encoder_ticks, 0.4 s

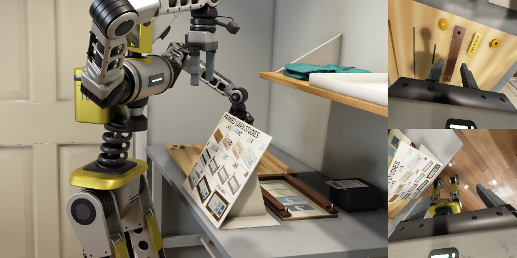R joints 147 43 -106 113 -44 97 -113, 303 -157 435, 0 0 -100, 0 -100 0, 110. L joints 62 109 -92 113 -93 61 -53, 234 512 89, 0 1 -100, -84 -54 -1, 41. Torso joints 450. Base. Camera 750 -1550 600, -31 93 -20, 95 32 3
3722,2542,837,3339,1553,3152,761,110,2756,3285,1006,3329,990,2739,1449,41,450,0,0,2048

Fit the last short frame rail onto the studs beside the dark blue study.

3722,2541,837,3339,1553,3152,761,110,2743,3272,982,3310,983,2704,1444,41,450,0,0,2048
